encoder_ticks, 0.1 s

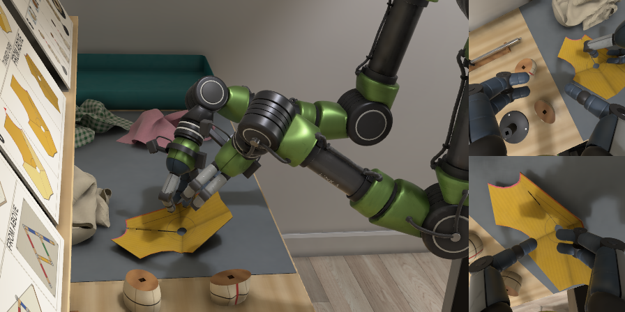R joints -10 6 98 36 -75 122, 546 -66 68, 10 7 -99, -40 -91 -11, 26, tips 0 -22 130, 12 21 131, -12 21 131. L joints -7 -5 126 40 -96 74, 507 97 179, 59 -9 -80, -35 -92 -15, 48, tips 0 33 129, 12 -32 131, -12 -31 130. Torso joints 612. Base. Camera 507 1333 828, -5 -91 -41, -100 2 6
1932,2120,3165,2460,1194,3439,26,0,-22,130,12,21,131,-12,21,131,1971,1995,3478,2500,954,2887,48,0,33,129,12,-32,131,-12,-31,130,612,0,0,2048

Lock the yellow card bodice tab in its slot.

1970,2118,3229,2495,1143,3442,48,0,-34,130,12,32,131,-12,32,131,1971,1995,3478,2499,954,2888,48,0,33,129,12,-32,131,-12,-32,131,612,0,0,2048
